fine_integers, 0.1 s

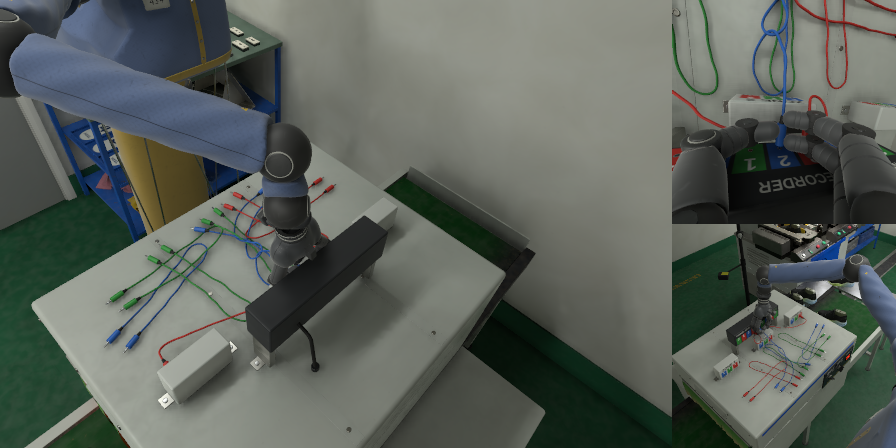R 906 -240 101, -9 25 -96, -4 97 26, 4, tips 0 -17 158, 15 8 161, -15 11 159. Base. Camera 1303 -659 887, -41 53 -74, 73 68 9
90645,-23990,10124,769,-30295,-3931,365,0,-1686,15801,1517,790,16072,-1517,1070,15909,0,0,0

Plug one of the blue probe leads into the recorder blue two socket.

91252,-24103,10080,687,-30241,-3844,0,0,-1281,15699,1517,383,15867,-1517,905,15831,0,0,0
